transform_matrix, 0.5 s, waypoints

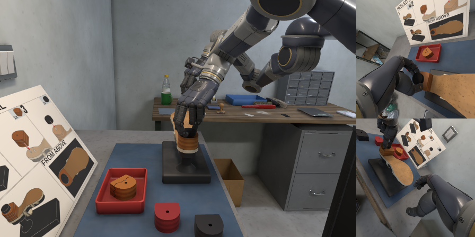R 404 -287 1079, 0 0 -100, 88 48 0, 66, tips 15 6 124, 24 87 125, 6 87 125, -10 40 66, -21 39 60. L 461 -28 1036, 0 0 -100, -74 -67 0, 31, tips 16 -22 124, 24 -68 125, 6 -69 125, -9 -40 61, -21 -39 55. Base. Camera 538 547 1252, -8 -95 -31, -100 7 4
right matrix: -0.482 0.876 -0.003 0.404 0.876 0.482 0.004 -0.287 0.005 -0.001 -1.000 1.079; gripper: 0.066; thumb: 0.015 0.006 0.124; index: 0.024 0.087 0.125; middle: 0.006 0.087 0.125; ring: -0.010 0.040 0.066; little: -0.021 0.039 0.060
left matrix: 0.669 -0.744 -0.001 0.461 -0.744 -0.669 0.004 -0.028 -0.003 -0.002 -1.000 1.036; gripper: 0.031; thumb: 0.016 -0.022 0.124; index: 0.024 -0.068 0.125; middle: 0.006 -0.069 0.125; ring: -0.009 -0.040 0.061; little: -0.021 -0.039 0.055
base: 0.000 0.000 0.000

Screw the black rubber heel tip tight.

right matrix: -0.481 0.877 -0.004 0.405 0.877 0.481 0.003 -0.287 0.004 -0.002 -1.000 1.079
left matrix: -0.342 -0.940 -0.002 0.462 -0.940 0.342 0.002 -0.027 -0.001 0.002 -1.000 1.036; gripper: 0.015; thumb: 0.016 -0.037 0.121; index: 0.023 -0.062 0.124; middle: 0.006 -0.062 0.123; ring: -0.010 -0.041 0.057; little: -0.021 -0.040 0.052
